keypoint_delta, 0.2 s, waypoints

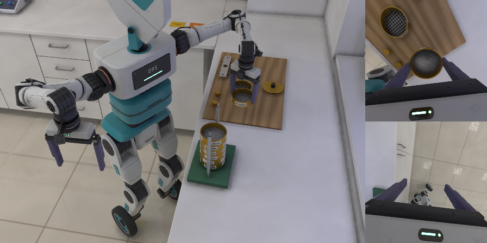R -345 913 797, 0 100 0, -99 0 15, 128. L 253 1133 1391, 1 100 1, 76 -1 -65, 104. Base. Camera 1265, -2 68 73, 100 3 0

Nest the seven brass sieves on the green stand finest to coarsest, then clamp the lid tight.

R500500500499500500499500500 L462493453488501505506499492 B500500500
